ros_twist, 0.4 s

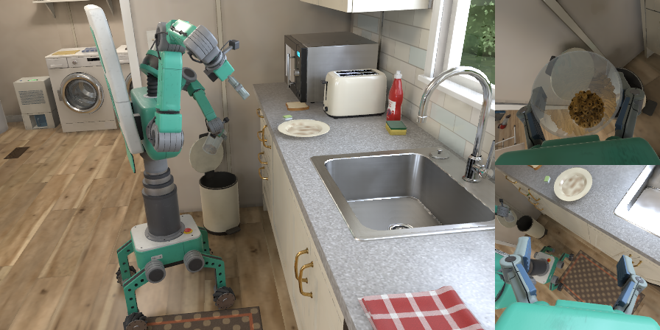R 231 -515 1200, 58 35 -73, 17 -93 -32, 116. L 444 455 679, 27 80 -54, 68 -55 -48, 97. Base. Camera -214 -1766 1525, 32 85 -42, 93 -37 -4

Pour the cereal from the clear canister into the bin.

right_twist: {linear: {x: 0.000, y: 0.000, z: 0.000}, angular: {x: 0.00, y: 0.00, z: 0.00}}
right_gripper: {position: 0.116}
left_twist: {linear: {x: -0.097, y: 0.089, z: -0.166}, angular: {x: 0.26, y: 0.31, z: 0.30}}
left_gripper: {position: 0.087}
cmd_vel: {linear: {x: 0.000, y: 0.000}, angular: {z: 0.000}}
